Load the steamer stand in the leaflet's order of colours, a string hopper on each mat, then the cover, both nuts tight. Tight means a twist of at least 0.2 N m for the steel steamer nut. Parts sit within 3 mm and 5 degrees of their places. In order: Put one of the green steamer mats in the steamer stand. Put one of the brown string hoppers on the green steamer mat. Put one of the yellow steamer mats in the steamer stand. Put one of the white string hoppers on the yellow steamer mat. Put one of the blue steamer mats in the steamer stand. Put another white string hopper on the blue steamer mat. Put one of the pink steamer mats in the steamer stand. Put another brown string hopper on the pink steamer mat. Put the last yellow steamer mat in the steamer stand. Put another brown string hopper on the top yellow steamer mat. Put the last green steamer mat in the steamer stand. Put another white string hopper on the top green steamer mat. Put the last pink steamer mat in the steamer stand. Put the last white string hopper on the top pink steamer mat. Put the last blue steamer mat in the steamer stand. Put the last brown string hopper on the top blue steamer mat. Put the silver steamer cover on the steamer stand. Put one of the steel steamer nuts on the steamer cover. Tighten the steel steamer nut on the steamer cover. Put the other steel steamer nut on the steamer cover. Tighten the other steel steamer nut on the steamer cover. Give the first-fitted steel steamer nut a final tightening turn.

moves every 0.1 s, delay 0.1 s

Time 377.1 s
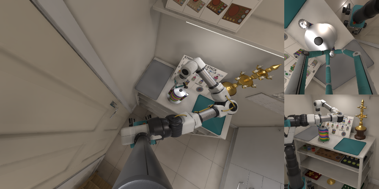C571 R573705338500600499404501527016t500488697i512510699m491489693e635657281

R495499502500521500500t501504499i490490495m500520505
R495500501500520500500t501501500i492491496
R495500501500514501500t501499501i494493497
Rt500497501i495496498m500518504
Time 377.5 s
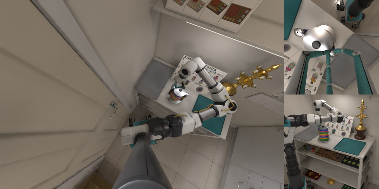C571 R573705338501600500412501548015t500489697i515506699m489493694e634657282

R496501501500503501500t500497501i495499499m499518504
R496501501t500496501i497501499m498518504
Rt500499500i497502499m498515503
Rt500498501i498503501m495515506
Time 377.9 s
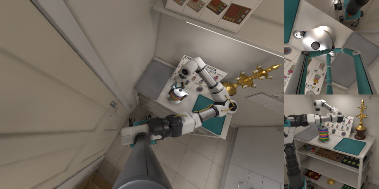C571 R573705338501600500415501553018t500484699i516506699m489493694e634657282

Rt500499501m494517507
Rm493520508
R496500500i496501500m492523507
R497499500m492525507
Rm491527507
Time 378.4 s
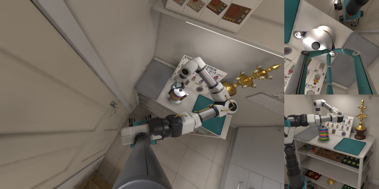C571 R573704338501600500415501553019t500483700i516509700m488494696e634657282

Ri497499499m492528506
Rm493525505
R498499500500500500500m495525504
Ri497498498m497524503
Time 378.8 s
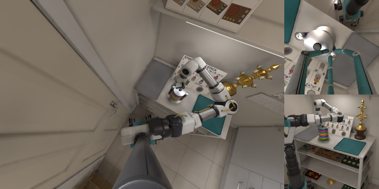C571 R573704338501600500415501553022t500483700i515510700m483505700e634657281

hold
Ri498499499m501507500
Rm504486498
R499496499t500494500i504505501m500485497
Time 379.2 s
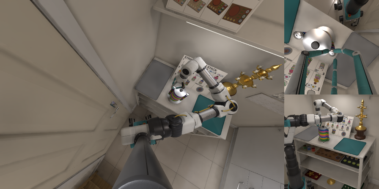C571 R573703338501600500415501553031t500483700i514506698m480528703e635656281

R499491499t500489500i510509501m494491498
R500482498t500496500i505506501m498496499
R502472496t500495499i506503500m496501499
R509464490t500492500i508503500m493504499
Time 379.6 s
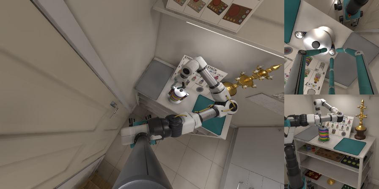C571 R574701337501600500415501553038t500475700i521514699m478513700e635657281

R520459481t500486500i513506500m488507500
R530457472t500487500i512506500m488507500
R535459467m493504500e511435428
R533464469e505430423
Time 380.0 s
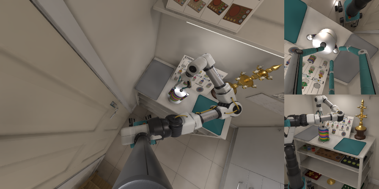C571 R579690333500600500415501553064t500462699i533519700m467519700e637650275

R525472475500500501500e497436433
R516480484e494453451
Re495472471
R503494496500500500500
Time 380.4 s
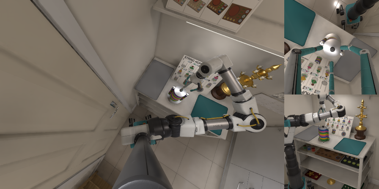C571 R589680325500600500415500553070t500458699i536521699m465521699e637631255

hold
R499498499
hold
hold
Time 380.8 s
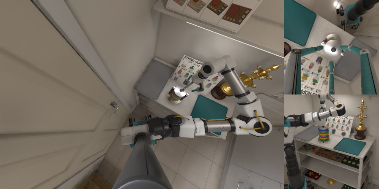C571 R590679324500600500415500553070t500458699i536521699m465521699e637628252

hold
hold
hold
hold
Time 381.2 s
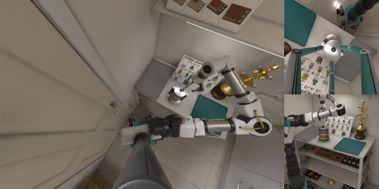C571 R590679324500600500415500553070t500458699i536521699m465521699e637628252

hold
hold
hold
hold
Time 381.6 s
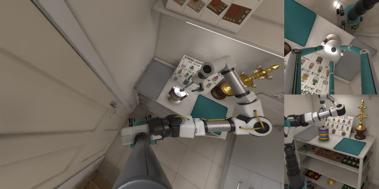C571 R590679324500600500415500553070t500458699i536521699m465521699e637628252

done
